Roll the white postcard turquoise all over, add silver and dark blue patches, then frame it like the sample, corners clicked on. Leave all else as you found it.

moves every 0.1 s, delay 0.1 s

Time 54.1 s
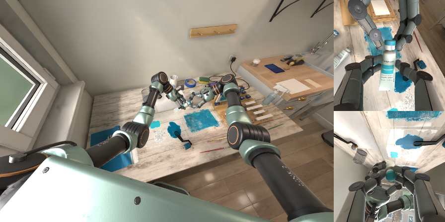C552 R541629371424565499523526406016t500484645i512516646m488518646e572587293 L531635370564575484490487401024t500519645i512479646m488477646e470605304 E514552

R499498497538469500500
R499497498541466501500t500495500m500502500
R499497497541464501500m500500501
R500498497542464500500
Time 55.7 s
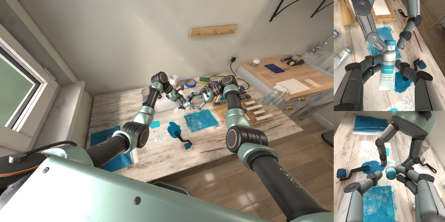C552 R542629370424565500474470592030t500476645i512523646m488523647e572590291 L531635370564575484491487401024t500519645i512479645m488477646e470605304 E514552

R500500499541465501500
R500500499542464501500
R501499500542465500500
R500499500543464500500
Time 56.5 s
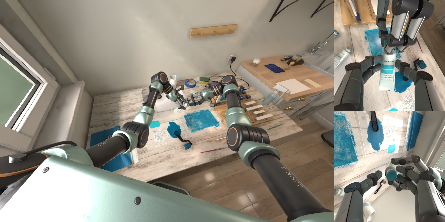C552 R542629371424565500439429465030t500476645i512523646m488523647e572589292 L531635370564575484491487401024t500519645i512479645m488477646e470605304 E514552

R500499498505496500500
hold
hold
R499497498t500504500i500497501m500495500
R499496498499501500500t500505500i500496501m500494500
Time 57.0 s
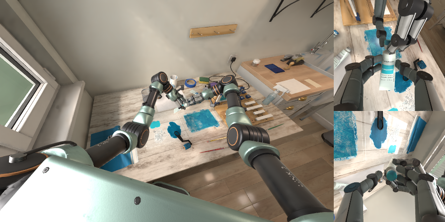C552 R542629371424565499442432455030t500476645i512523646m488523647e572588292 L531635370564575484491487401024t500519645i512479645m488477646e470605304 E514552

Rt500505500i500496500
Rt500505500i500494500m500494500
Rt500505500i500494500m500494500
R500498498498502500500t500505500m500494500
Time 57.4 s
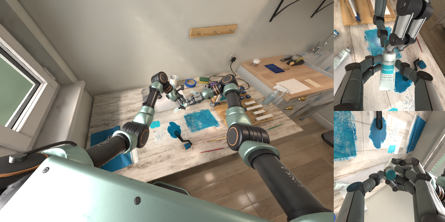C552 R542629371424565499442432456019t500481645i512518647m488517647e572588292 L531635370564575484491487401024t500519645i512479645m488477646e470605304 E514552

R500498498489510500500t500505500i500494500m500499500
R500499498479518500500t500501499i500498499m500497499
R499499497469526500500t500512494i500490496m500488495
R499499497462532500500t500522488i500483492m500480491
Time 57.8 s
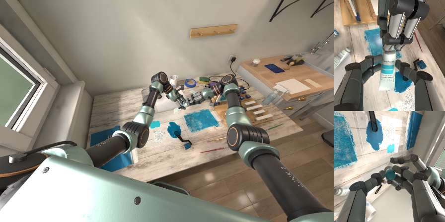C552 R542629371424565499437426477014t500484646i512514647m488515648e572588292 L531635370564575484491487401024t500519645i512479646m488477646e470605304 E514552

R499499497459535499500
R500498497457536499500i500484493
R500498497458536499500t500522489i500482492m500481492
R500498498458536499500m500481491
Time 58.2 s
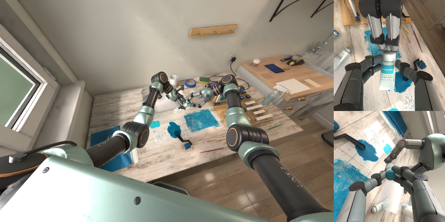C552 R542629370424565499444436553010t500486644i512513646m488513646e572589292 L531635370564575484490487401024t500519645i512479645m488477646e470605304 E514552

R499498498457537500500t500524487i500481491m500479490
R499498498459536500500t500527485i500479490m500477489
R499498498459536499500t500528484i500478489m500476488
R499498498457536499500
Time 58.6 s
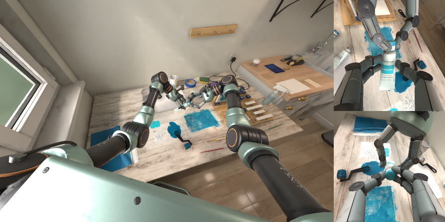C552 R541629370424565500487485598009t500486644i512513646m488513646e572590291 L532635370564575484491487401024t500519645i512479646m488477646e470605304 E514552

R499498498457536500500
R500498499458536500500
R500498499458535499500
R500498499458536499500
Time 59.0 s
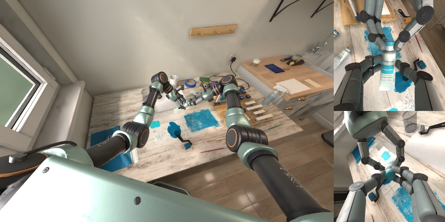C552 R541628370424565500538546580009t500486644i512512646m488512646e572590291 L531635370564575484491487401024t500519645i512479646m488477646e470605304 E514552

R499498499459536499500
R499498499458536500500
R500498499458535500500
R500499499458536499500
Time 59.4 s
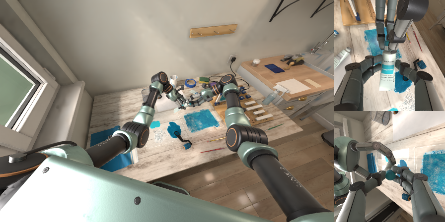C552 R541628370424565499564576510009t500486644i512512646m488512646e572589292 L531635370564575484491487401024t500519645i512479646m488477646e470605304 E514552

R500499499458536499500
R500499499459535500500
R501499499465530500500
R501499498471525499500
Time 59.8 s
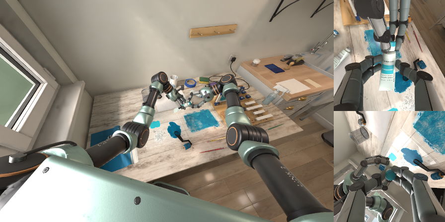C552 R541629371424565499545553428009t500486644i512512646m488512646e572588292 L531635370564575484491487401024t500519645i512479646m488477646e470605304 E514552

R500498498477520499500
R500498498481516500500
R500499498484513500500
R500499498488511500500
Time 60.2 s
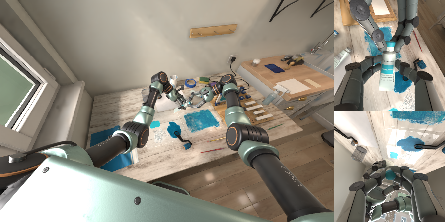C552 R541629371424565499523526406009t500486644i512512646m488513646e572588292 L531635370564575484490487401024t500519645i512479646m488477646e470605304 E514552

R500498498493507500500
hold
hold
hold
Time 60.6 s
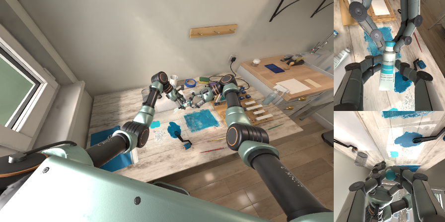C552 R541629371424565500514516402009t500486644i512512646m488513646e572588292 L531635370564575483490487401024t500519644i512479646m488476646e470605305 E514552

Rt500515493i500489495m500487495 Lt500476490i500521493m500521493
Rt500501500i500499500m500499500 Lt500479492i500518494m500518494
Rt500499500i500501500m500501500 Lt500482493i500517494m500517494
Rt500498500i500503500m500502500 Lt500483494i500516495m500516495
Rt500497499i500504499m500503499 Lt500484494i500515495m500515495
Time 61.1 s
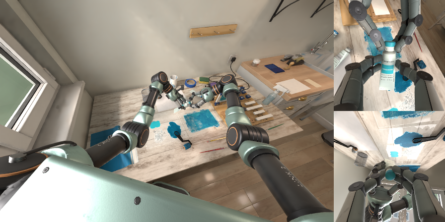C552 R541629371424565500513515402014t500484645i512514646m488515647e572588292 L531635370564575484490487401025t500520645i512478646m488476646e470605304 E514552

Rt500493500i500508500m500508499 Lt500484494i500514495m500514495
Rt500492500i500509500m500508499 Lm500513496
Rt500495501i500506501m500506500 Lt500485495i500513496
hold
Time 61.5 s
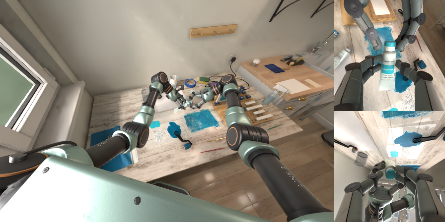C552 R541629371424565500513515402028t500477645i512522646m488522646e572588292 L531635370564575484491487401026t500520645i512478646m488476646e470605304 E514552

Lm500512496
R504495498
R512488498 Li500512496
R517483499
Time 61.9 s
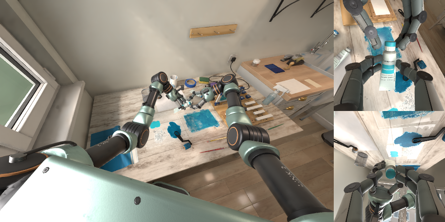C552 R543627371424565500513515402030t500476645i512523647m488523646e572588292 L531635370564575484491487401026t500521646i512479646m488476646e470605304 E514552

R517484498
R512489498 Lm500512497
hold
hold
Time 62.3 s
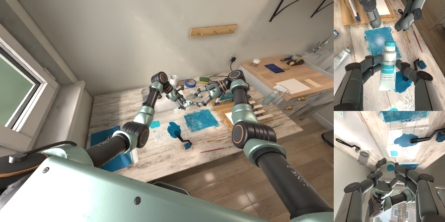C552 R549622371424565500513515402030t500476645i512523647m488523646e576586293 L531635370564575484491487401026t500521646i512479646m488476646e470605304 E514552

hold
hold
R506498494505501497500 L492500500497496503500
R512498490510501494500 L485502502495491505500
R515499487514502492500 L480503502493488507500
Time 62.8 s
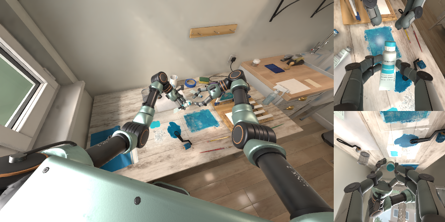C552 R551622370426567504513520403030t500476645i512523647m488523646e576592289 L529635370563576484495484401026t500521646i512478646m488476646e469606304 E514552

R518498485517502490500 L475504503492485509500
R521498483519502488500 L472505504491483510500
R523497483520502486500 L470506505491481511500
R527498480522501483500 L464508506490477512500
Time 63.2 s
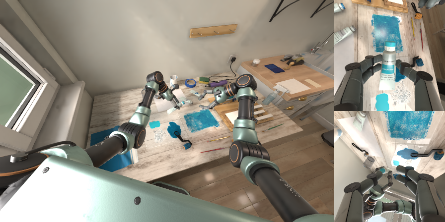C552 R559622364438575525515542411030t500476645i512523647m488523646e577607276 L518638373555583488521473406026t500521646i512478646m488476646e464607304 E514552

R532498478524501479500 L459509507489473513500
R536498475527502474500 L454510508489468515500
R539498472528503469500 L450511509489464516500
R540498471526503465500 L447512508490461515500
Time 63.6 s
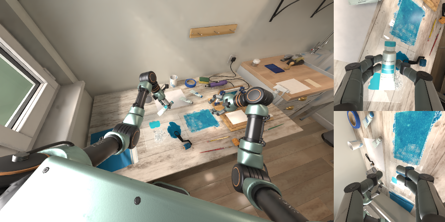C552 R572622357462577551529562427030t500476645i512523647m488523646e579618261 L502642376543590494558468425026t500521646i512478646m488476646e459609304 E514552

R541498471524504463500 L445512509493459515500
R538498474520505464500 L446512510495459514500
R533499478515505467500 L446513510496459513500
R527499483511505473500 L445513511499458513500
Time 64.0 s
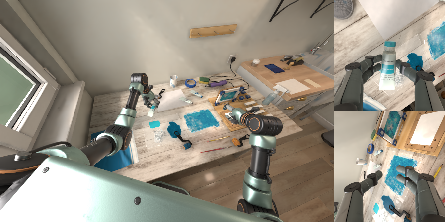C552 R591621346504563577560560447030t500476645i512523647m488523646e578627234 L478648381522597503595479476026t500521646i512478646m488476646e450610304 E514552

R519500488507504482500 L446513511502457512500
R511500492504503489500 L448514509503460510500
R504499496502502495500 L455513507503468508500
R501499499 L464515506503479505500
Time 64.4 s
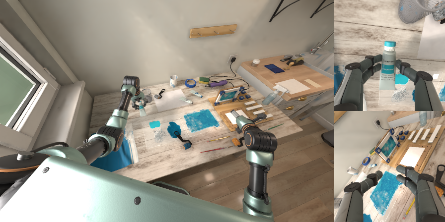C552 R601621340526550583574546450030t500476645i512523647m488523646e574628222 L454654386501599511593495538026t500521646i512478646m488476646e441611303 E514552

L475520504502490502500
L486522502
L494520500
L499517499
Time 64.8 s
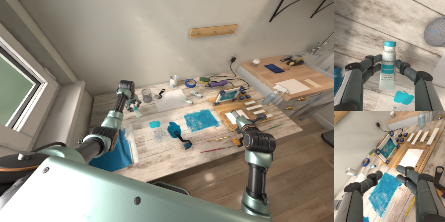C552 R601621340527549583574545450030t500476645i512523647m488523646e574628221 L442663389494599513583498555026t500521646i512478646m488476646e436611302 E514552

L501516499
L501515499
L501513499
L500509499
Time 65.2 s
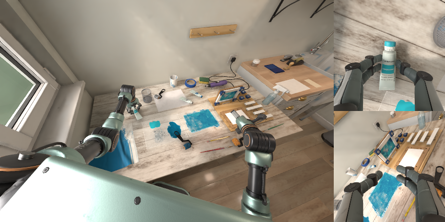C552 R601621340527549583574545450030t500476645i512523647m488523646e573628221 L442671389494599513583498555026t500521646i512478646m488476646e437611302 E514552

L500503499
hold
hold
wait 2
R501500499 L500499499
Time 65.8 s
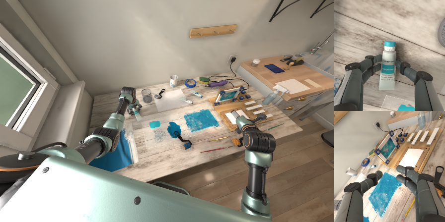C552 R601621340527549583574545450030t500476645i512523647m488523646e573628221 L442674389494599513584498555026t500521646i512478646m488476646e438611302 E514552

R501500500
hold
hold
hold
R507507497495501505500t500498500i500502500m500502500 Lt500491497i500506498m500506498
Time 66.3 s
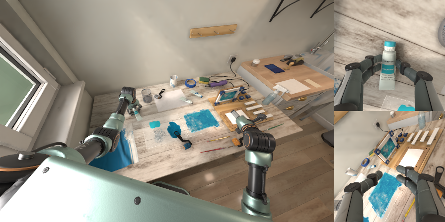C552 R601621340527549583574545450030t500476645i512523647m488523646e574628222 L442674389494599513584498555026t500521646i512478646m488476646e438611302 E514552

R515517495488502511500 Lt500499500i500501500m500501500
R526528494480505517500t500498500 Lt500501500i500499500m500499500
R534536493473507520500 Lt500503500i500498500m500498500
R538539492470509521500 Lt500503500i500497500m500497500
